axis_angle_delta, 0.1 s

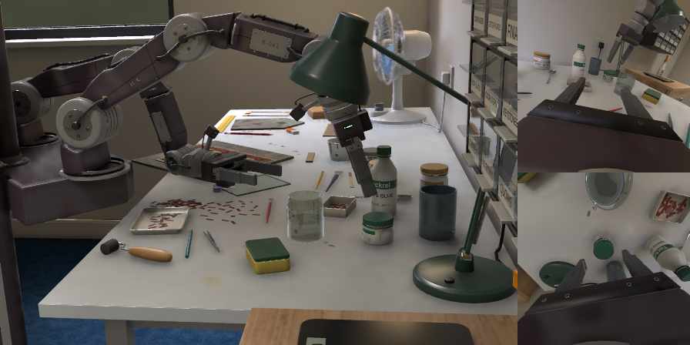R 424 -622 120, 25 -18 -95, 60 80 0, 80. L 404 -325 82, 25 -97 -1, -97 -25 1, 80. Camera -511 -1544 501, 57 78 -26, 80 -60 -4

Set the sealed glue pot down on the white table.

done
